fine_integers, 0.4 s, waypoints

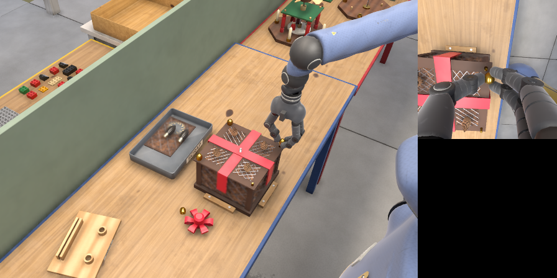R 538 -397 200, -1 0 -100, -99 -11 1, 7, tips 0 -15 176, 15 14 177, -15 14 178. Base. Camera 171 504 1161, 41 -56 -72, -79 -61 2
53750,-39681,19952,23348,-20917,-18,673,0,-1525,17596,1517,1372,17739,-1517,1425,17763,0,0,0

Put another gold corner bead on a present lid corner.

53677,-39635,19208,23398,-20969,-120,0,0,-828,17295,1517,972,17639,-1517,925,17563,1,4,3
